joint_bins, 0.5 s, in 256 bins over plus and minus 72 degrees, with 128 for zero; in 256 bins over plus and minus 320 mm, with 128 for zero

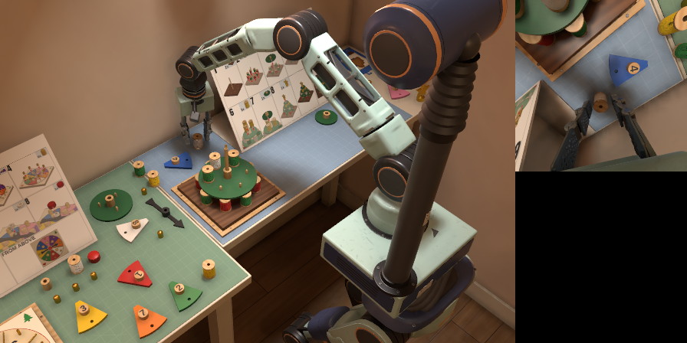R joints -4 53 12 74 -19 48 44, 663 104 46, 13 -6 -99, 35 94 -1, 45. Torso joints 334. Base. Camera -401 780 1125, 54 -46 -70, -65 -76 0

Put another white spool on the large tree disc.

128 126 128 128 129 130 127 45 128 128 128 128
